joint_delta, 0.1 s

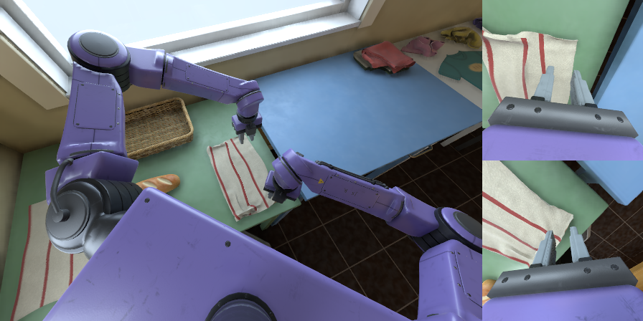R joints 66 24 93 121 28 118 51, 318 -1 844, 0 0 -100, 8 -100 0, 28. L joints 108 42 53 105 77 75 83, 485 188 845, 0 0 -100, 73 -68 0, 32. Torso joints 728. Base. Head 26 62. Camera 108 28 1425, 42 20 -88, 43 -90 0

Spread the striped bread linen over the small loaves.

R519460478484516486432500 L510538482537482492499500
